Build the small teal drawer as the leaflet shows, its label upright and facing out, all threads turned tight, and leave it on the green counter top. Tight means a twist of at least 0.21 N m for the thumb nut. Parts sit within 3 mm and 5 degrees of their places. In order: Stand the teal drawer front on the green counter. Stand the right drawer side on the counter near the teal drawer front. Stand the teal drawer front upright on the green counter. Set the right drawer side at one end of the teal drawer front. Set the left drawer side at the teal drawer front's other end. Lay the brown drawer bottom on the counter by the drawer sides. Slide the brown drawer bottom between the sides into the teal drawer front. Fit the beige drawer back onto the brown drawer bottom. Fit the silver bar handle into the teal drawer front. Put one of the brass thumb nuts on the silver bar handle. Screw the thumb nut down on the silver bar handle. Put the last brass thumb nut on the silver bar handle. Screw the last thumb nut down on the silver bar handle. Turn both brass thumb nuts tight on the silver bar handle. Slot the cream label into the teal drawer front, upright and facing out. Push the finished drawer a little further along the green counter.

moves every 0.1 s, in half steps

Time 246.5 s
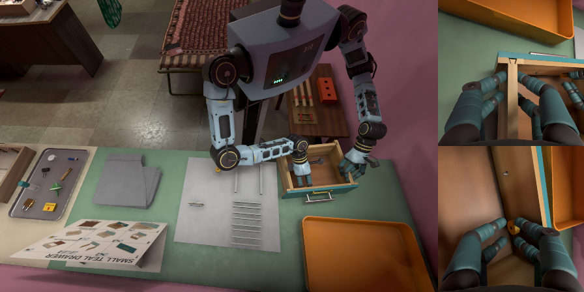C562 R585721313528580447486449415012t518485631i519513631m481511630r481485631e497660324 L630715319479580444404473497008t519511631i519487631m481482630r481506630e648659425

Ri500502500m500504501
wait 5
R499500502
hold
hold
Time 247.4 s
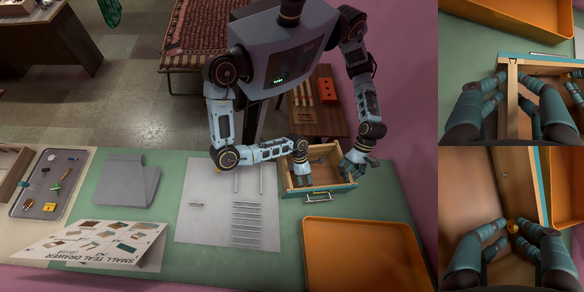C562 R585721313528580447486449415014t518485631i519515631m481515631r481485631e497660324 L630715319479580444404473497008t519511631i519487631m481482630r481506630e648659425

R502500501499500510500
R504500501499500523500
R508500499499500538500
R510502501499500548500e583492504
